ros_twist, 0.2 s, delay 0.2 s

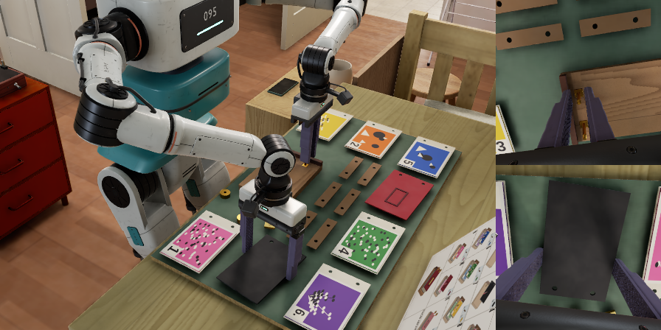R 477 -265 30, 0 -1 -100, -99 12 0, 104. L 388 74 62, 0 0 -100, -1 -100 0, 20. Base. Camera 863 -970 844, -43 69 -58, 84 54 1

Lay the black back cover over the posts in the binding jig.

right_twist: {linear: {x: -0.006, y: 0.018, z: 0.086}, angular: {x: 0.00, y: 0.00, z: 0.00}}
right_gripper: {position: 0.098}
left_twist: {linear: {x: 0.015, y: 0.016, z: 0.070}, angular: {x: 0.00, y: 0.00, z: 0.08}}
left_gripper: {position: 0.060}
cmd_vel: {linear: {x: 0.000, y: 0.000}, angular: {z: 0.00}}
